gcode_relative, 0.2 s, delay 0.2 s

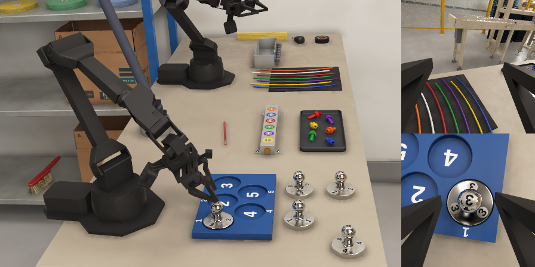R 309 -510 96, 48 14 -86, 29 -96 0, 50. L 272 507 258, 92 -37 -14, -36 -93 10, 66. Camera 611 -1611 777, -25 87 -42, 97 24 -8

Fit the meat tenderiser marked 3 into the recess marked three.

T1 G91 G1 X4.2 Y1.0 Z-19.1 A-0.1 B-0.1 C0.5 S50.0
